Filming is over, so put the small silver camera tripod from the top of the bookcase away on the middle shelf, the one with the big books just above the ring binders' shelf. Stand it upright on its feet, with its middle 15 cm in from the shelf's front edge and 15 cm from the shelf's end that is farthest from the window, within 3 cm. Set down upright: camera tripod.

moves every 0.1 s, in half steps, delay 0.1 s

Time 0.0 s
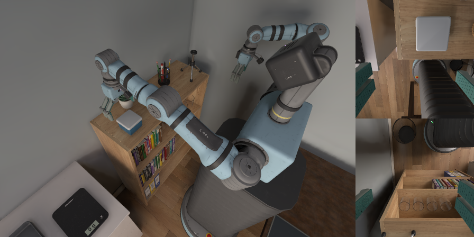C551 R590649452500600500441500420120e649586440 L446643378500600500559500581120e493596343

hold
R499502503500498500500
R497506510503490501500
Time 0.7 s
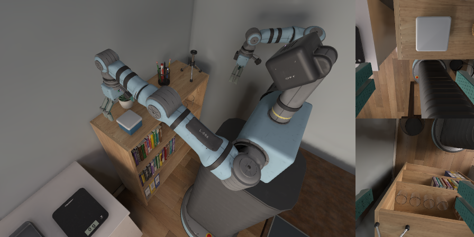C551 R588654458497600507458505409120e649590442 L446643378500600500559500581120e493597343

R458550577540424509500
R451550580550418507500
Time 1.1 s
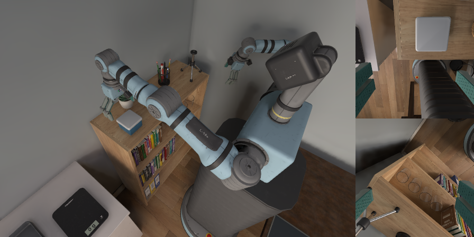C551 R579665474481594528512531406120e650608449 L446643378500600500559500581120e493597343

R435536571574418494500e493628503 Le502496499
R436524562581424489500
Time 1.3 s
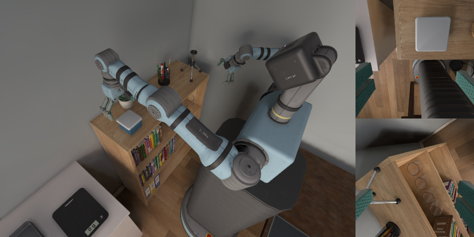C551 R573670482470586541539550423120e650620450 L446643378500600500559500581120e493597343

R444512551585434483500
R455508540587446476500
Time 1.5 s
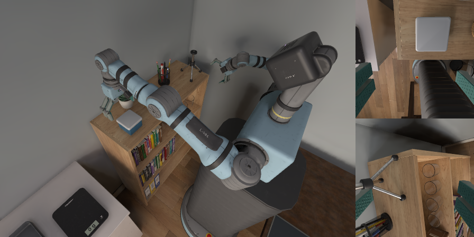C551 R567672488461574555559566453120e649634450 L446643378500600500559500581120e494596343

R470498528583460471500
R482492520580472468500
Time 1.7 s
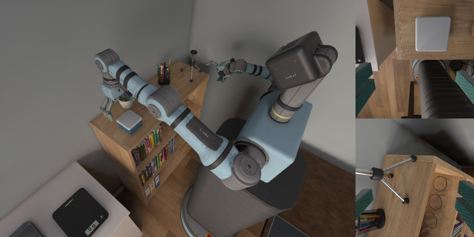C551 R563673492456560567571569486120e647647447 L446643378500600500559500581120e493596343

R493488511571482467500
R502488506560492467500
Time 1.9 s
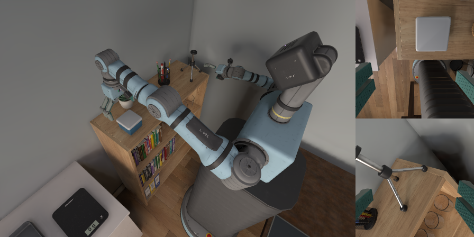C551 R561672494455546577579560511120e645658442 L446643378500600500559500581120e493596343

R506488500551498470500
R509492496540502475500
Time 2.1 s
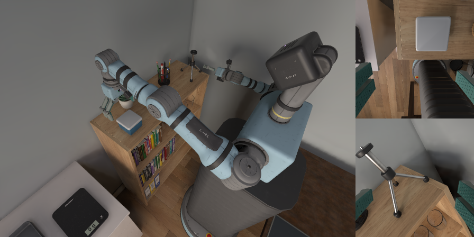C551 R561670495457535584585547524120e643665438 L446643378500600500559500581120e493596343

R507494497527502481500
R506494498515502490500
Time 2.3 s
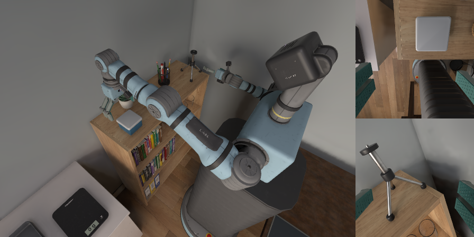C551 R562670494460528588589536529120e642671433 L446643378500600500559500581120e493596343

R502498499507502497500
hold
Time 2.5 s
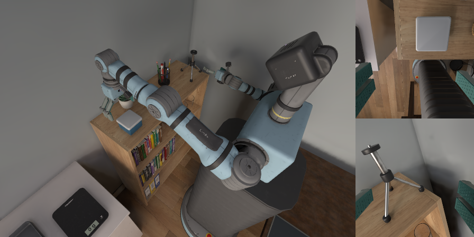C551 R563669494461525589590532530120e641673431 L446643378500600500559500581120e493596343

hold
R497498503500500500460
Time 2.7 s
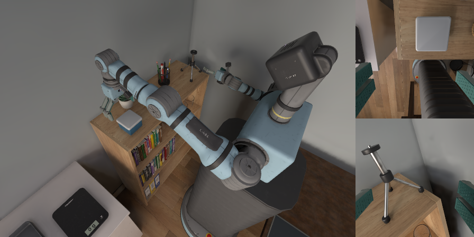C551 R563669494462524589590532530120e640674430 L446643378500600500559500581120e493596343

R484500521506502500460
R468500540516504496460
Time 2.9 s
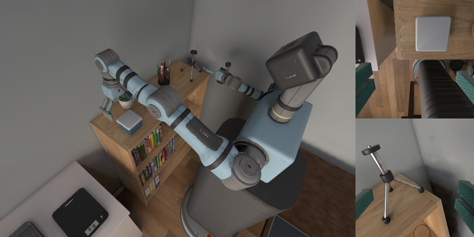C551 R562669495462524589590531530115e640674430 L446643378500600500559500581120e493596343

R448498549520506490467
R431492549522510485500
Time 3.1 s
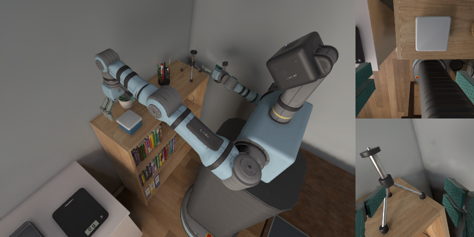C551 R558669500464519591591528530079e634679428 L446643378500600500559500581120e493596343

R421486540521512482500
R419480528518512478500
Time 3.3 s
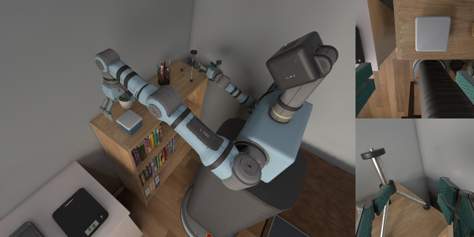C551 R551669506469514594594520528075e621684426 L446643378500600500559500581120e494596343

R424476520511512477500
R432474517505512479500
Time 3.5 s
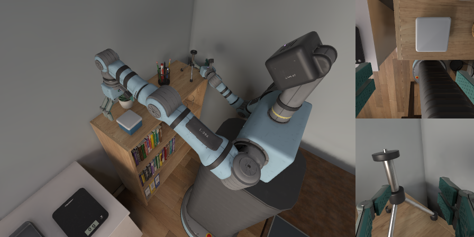C551 R542667509474511596596511525075e606686423 L446643378500600500559500581120e494596343

R447480524503508484500
R465488532501504491500
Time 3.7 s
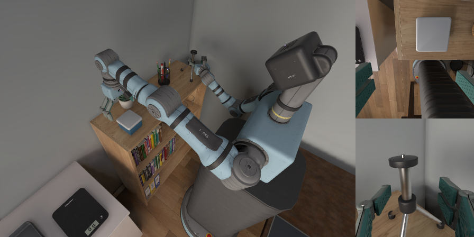C551 R535664511480511597598503520075e593684422 L446643378500600500559500581120e493596343

R480496537
R488502537499500498500
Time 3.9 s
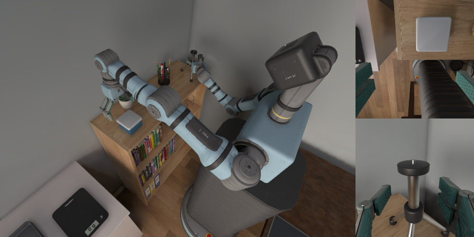C551 R532663515481511598598500519075e587681424 L446643378500600500559500581120e494596343

R496502523
hold
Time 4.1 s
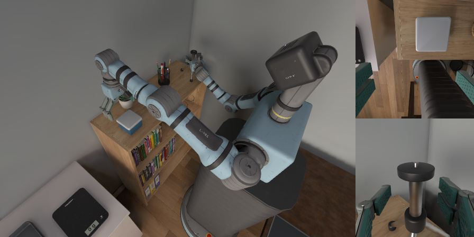C551 R531664518482512598598500519075e586678426 L446643378500600500559500581120e493596343

hold
hold
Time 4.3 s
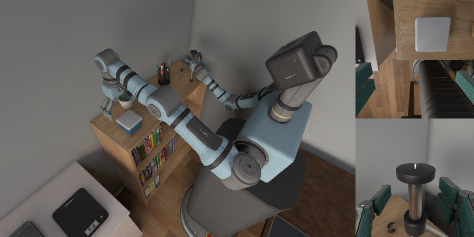C551 R531664519481512598598500519075e585678427 L446643378500600500559500581120e493596343

hold
hold
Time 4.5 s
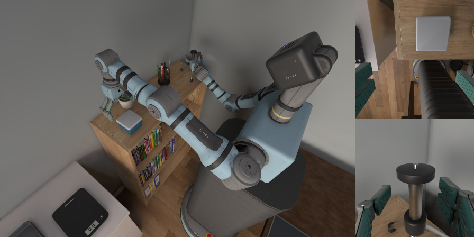C551 R531663519481512597598500519075e585678427 L446643378500600500559500581120e493596343

R501500502500500500460
R502500499500500500460
R502500499500500500460
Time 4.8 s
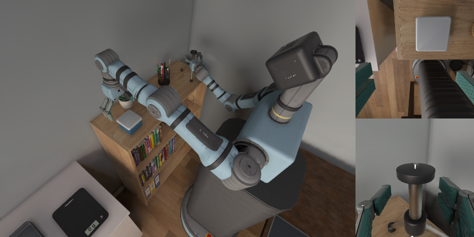C551 R531664519481512597598500519075e586678427 L446643378500600500559500581120e493596343

R500500500500500500460
R500500500500500500460
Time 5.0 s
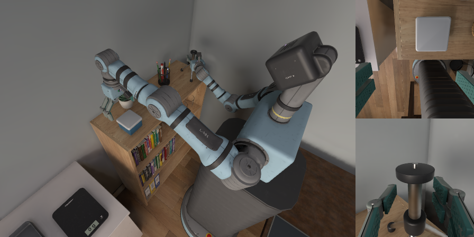C551 R531664519481512597598500519048e586678427 L446643378500600500559500581120e493596343

R499500498500500500472
hold
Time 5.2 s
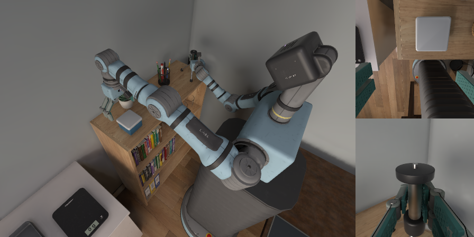C551 R531664519481512597598500519016e586678427 L446643378500600500559500581120e493596343

hold
R505492496 L492492490501498502500
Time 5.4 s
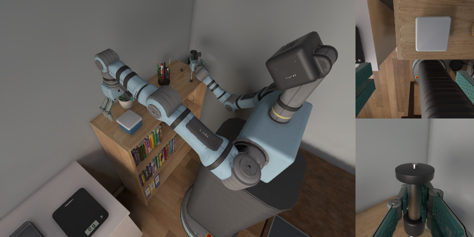C551 R531664519481512597598500519016e586678427 L446643378500600500559500581120e493596343

R514478491500502500500 L478478476502494506500
R526468479500506500500 L464462462504492509500
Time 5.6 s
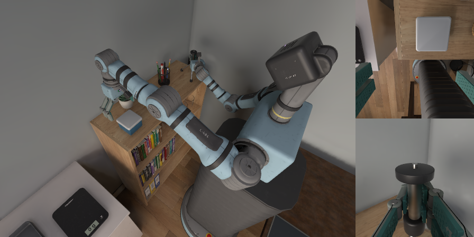C551 R532663518481512597598500519016e586678427 L445643377500600500559500581120e493596343

R544468464500510500500 L456450450505490513500
R560472448501512502500 L452446439506488515500
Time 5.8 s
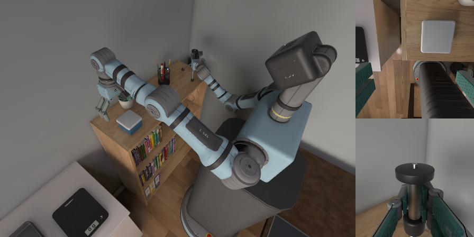C551 R534661517482513598598500518016e587679427 L442639374497600501556501583120e493594340

R574478436503514501500 L451440431507486514500
R583484431502514499500 L454440428507484514500
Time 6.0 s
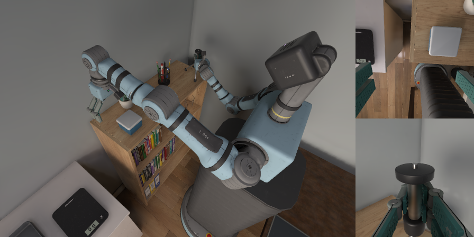C551 R540658511485513598599500515016e590681425 L437633368492600503553502585120e492591336

R586490427502512499500 L455440425506484515500
R584498428500510500500 L456442422506484515500
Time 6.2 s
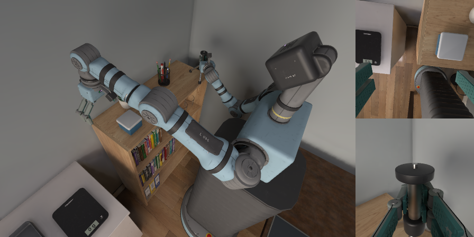C551 R548656504489512599599500511016e595685421 L432627361487599506548501588120e491588331

R585504425 L459440419506484517500
R578516428 L465444417506484515500
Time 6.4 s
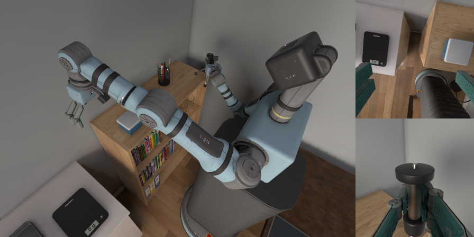C551 R557656496491512599600500509016e602688417 L427621353482598507543501590120e490586326

R572536430502500499500 L468446416506484515500
R557564447 L473450416505484513500
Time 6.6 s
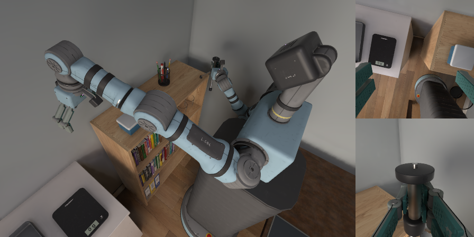C551 R564657488491513599600500509016e610691413 L424615344476597508538501592120e490582321

R535590468500500500500 L479458420504486511500
R519606482 L481462426504488511500
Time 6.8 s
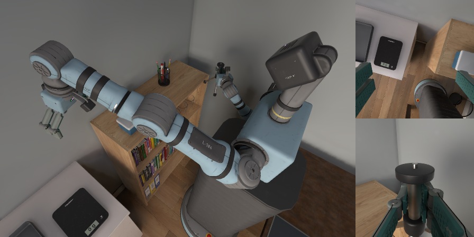C551 R571663482490512599600500510016e620692405 L421610336472595509533500594120e490580316

R508608488 L482468434504488509500
R504600488497498499500 L486472439504488509500
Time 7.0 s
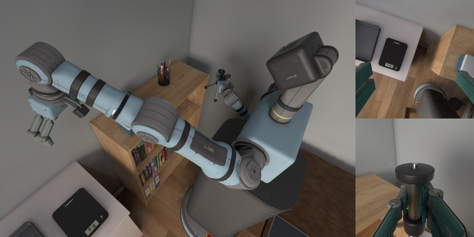C551 R573674480491511599600500509016e626693397 L419606328468594510529499596120e490578311

R503592486 L490476444505490507500
R503580486 L493480452504492505500
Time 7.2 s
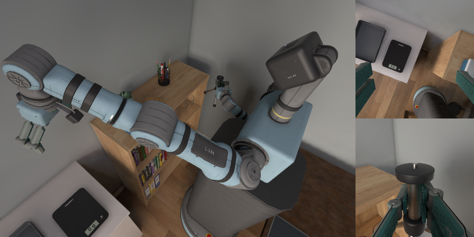C551 R573685479491511599600500510016e629693392 L418603321465593510525499597120e491577307

R503570486498496501500 L495484457502492506500
R502552489 L497490469
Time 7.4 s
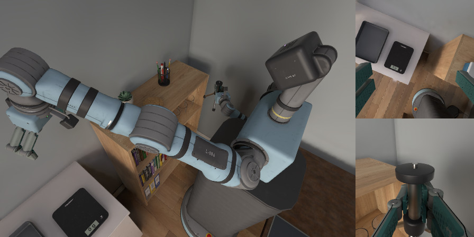C551 R574694478490511599600500510016e629693388 L417601316463592511522497598120e491577304

hold
hold
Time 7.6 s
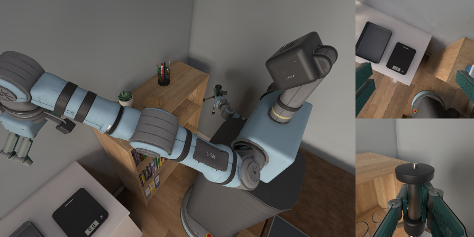C551 R574699476489511599599500512016e630693386 L416600312461591511520497598120e492576302

R500500500
hold
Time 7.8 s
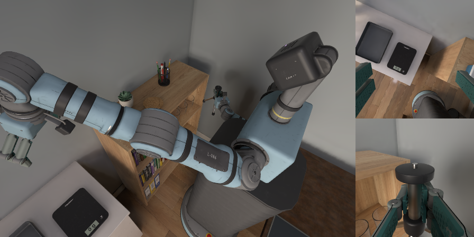C551 R574700476488512599599500512016e630693385 L417600312461591511520497598120e492576302

R500500500
R500500500 L499502498e497508503
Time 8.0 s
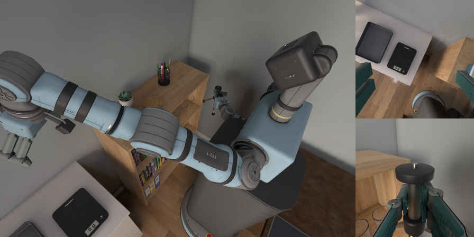C551 R574701476489512599599500512016e630693385 L416600312461592510520497598120e492576302

R500508500e503510501 L501508497e497514503
R500518500e503520501 L502518499e500522500
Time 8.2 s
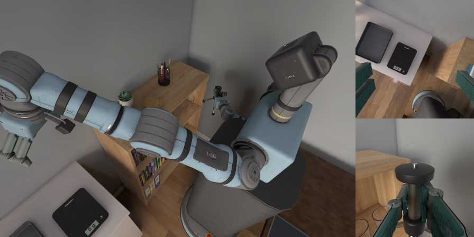C551 R574701476489512599599500512016e630693385 L416600312461591510520497598120e491576302

R500528500e503532501 L500530500e500532500
R500538500e503540501 L500540500e504536499
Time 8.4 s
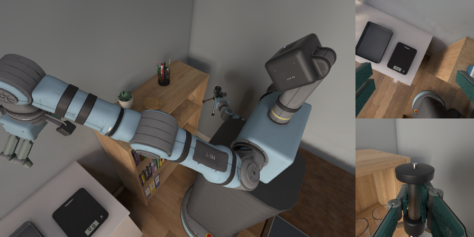C551 R574703476488512599599500512016e630695386 L416602312461592510520497598120e491578302

R500546500e502544499 L502548499e501542497
R500556500e502548499 L502556499e499550498
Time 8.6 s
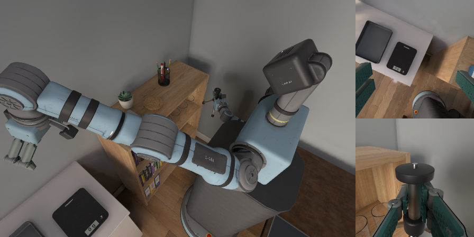C551 R574707476488512599599500512016e630699386 L416606312461592510520497598120e491582302

R499552498e502548499 L502554499e498552501
R499550498e502548499 L502550499e498550501
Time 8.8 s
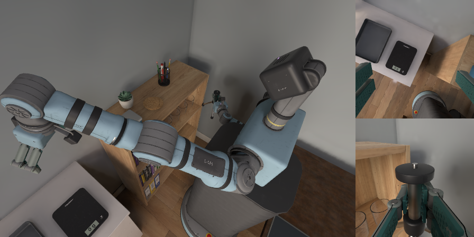C551 R574712476488512599599500512016e630704385 L416612312462592510520497598120e491587302

R500544500e503546501 L502546499e500546500
R502548499e503546501 L504548499e500548500
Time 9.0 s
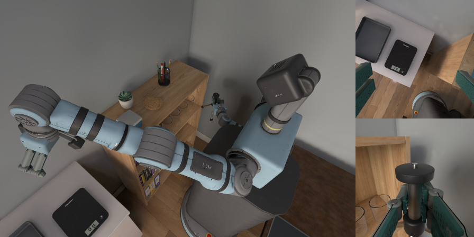C551 R574718476488512599599500512016e630709385 L416617312462592510520497598120e491592302

R502546499e502546499 L504548499e500546500
R500546500e502546499 L502546499e500546500
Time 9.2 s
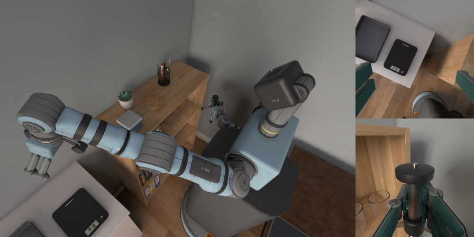C551 R574723476488512599599500512016e630714385 L416622312462592510520497598120e491597302

R500544500e501546502 L502546499e500546500
R500544500e502546499 L502546499e500546500
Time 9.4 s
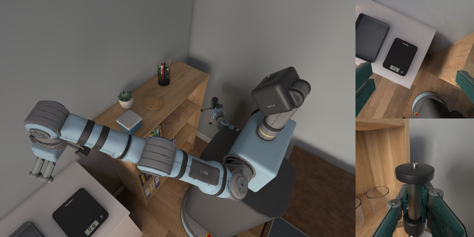C551 R574728476488512599599500512016e630719385 L416627312462592510520497598120e491602302

R499544498e502544499 L502546499e500546500
R500548500e500546500 L502550499e498548501
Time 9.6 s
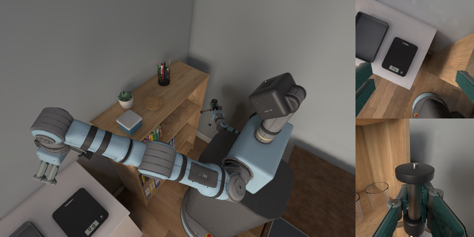C551 R574733476488512599599500512016e630724385 L416632312462592510520497598120e491607302

R500546500e502544499 L502546499e500546500
R500544500e503544501 L502546499e500546500
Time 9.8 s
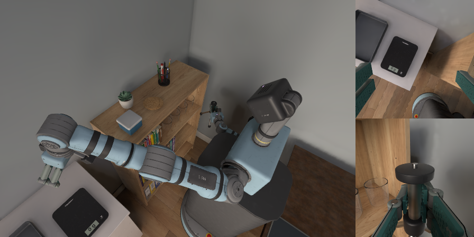C551 R574738476488512599599500512016e630729385 L416637312462592510520497598120e491612302

R500548500e502546499 L503548501e498546501
R500548500e502544499 L503548501e498546501
